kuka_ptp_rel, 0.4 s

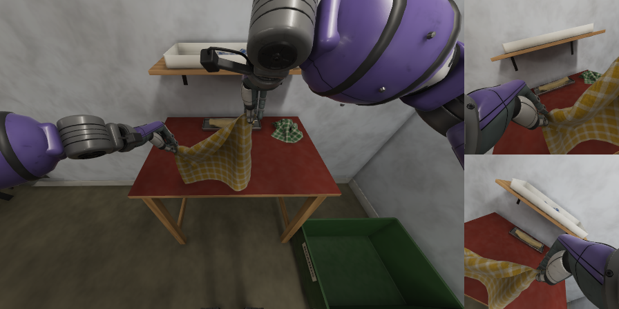R joints 105 32 -74 121 60 -102 84, 439 -41 374, 9 0 -100, 100 -4 9, 0, tips 12 39 125, 17 50 125, 3 50 126, -13 47 122. L joints 109 72 -112 125 42 -36 83, 466 187 241, 17 -38 -91, -98 1 -19, 0, tips 14 -40 125, 22 -52 126, 3 -49 126, -12 -47 122. Torso joints 524. Base. Head 0 46. Camera 103 0 581, 70 0 -72, 0 -100 0

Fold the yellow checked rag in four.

R: PTP_REL {A1 -1.37, A2 2.03, A3 -4.11, A4 8.32, A5 -2.83, A6 0.63, A7 6.12}
R: GRIP(0.1)
L: PTP_REL {A1 2.71, A2 2.32, A3 -0.67, A4 7.81, A5 -0.30, A6 -14.08, A7 -3.07}
